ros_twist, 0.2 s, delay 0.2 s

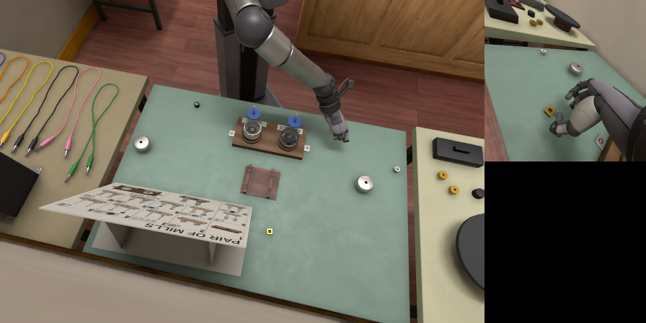R 572 16 40, 8 34 -94, 98 -21 0, 19, tips 13 18 90, 14 62 91, 5 36 62, -8 34 56. Base. Camera 849 -522 897, -36 20 -91, 46 89 2

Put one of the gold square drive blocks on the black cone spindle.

twist: {linear: {x: -0.001, y: 0.017, z: -0.051}, angular: {x: 0.00, y: 0.00, z: -0.36}}
gripper: {position: 0.019}
thumb: {thumb_x: 0.000, thumb_y: 0.000, thumb_z: 0.000}
index: {index_x: 0.000, index_y: 0.000, index_z: 0.000}
middle: {middle_x: 0.000, middle_y: 0.000, middle_z: 0.000}
ring: {ring_x: 0.000, ring_y: 0.000, ring_z: 0.000}
cmd_vel: {linear: {x: 0.000, y: 0.000}, angular: {z: 0.00}}
